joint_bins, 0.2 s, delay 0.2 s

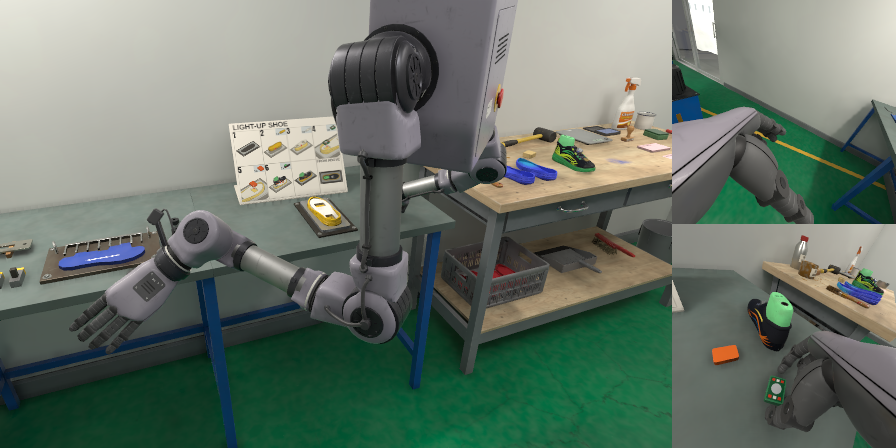R joints -24 27 89 -15 -67 132, 265 -561 867, 30 -7 -95, -31 -95 -3, 30, tips 15 15 124, 23 77 126, 5 44 73, -11 40 65, -27 38 59. L joints -10 4 112 -40 -67 118, 453 395 1065, 72 2 -69, 7 -100 4, 96, tips 15 12 123, 26 -105 124, 5 -106 125, -16 -106 122, -40 -102 103. Torso joints 639. Base. Camera -172 797 1571, 37 -80 -47, -90 -43 1

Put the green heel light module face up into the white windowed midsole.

128 128 128 128 128 128 74 127 125 128 128 131 128 128 128 130 128 128 130 128 128 128 128 128 128 128 128 128 255 128 128 128 128 128 128 128 128 128 128 128 128 128 128 128 128 128 128 128
